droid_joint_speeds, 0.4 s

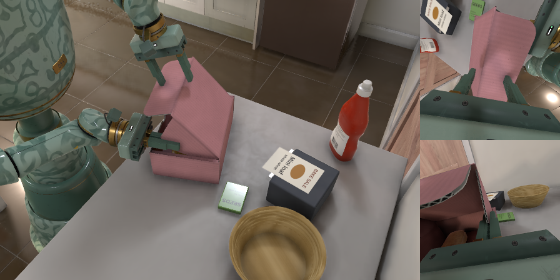R joints 12 24 -60 96 -53 -68 118, 463 -111 116, 100 0 -6, 0 -100 -1, 2. L joints 73 14 -82 103 93 -118 35, 437 4 219, 32 0 -95, -95 -1 -32, 63. Torso joints 490. Base. Camera 662 -670 781, -14 66 -74, 98 21 0

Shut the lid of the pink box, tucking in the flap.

[0.00, 0.00, 0.00, 0.00, 0.00, 0.00, 0.00, 1.00, -0.10, -0.03, 0.00, -0.17, -0.19, 0.13, -0.20, 0.50, 0.000, 0.000, 0.000, 0.000]
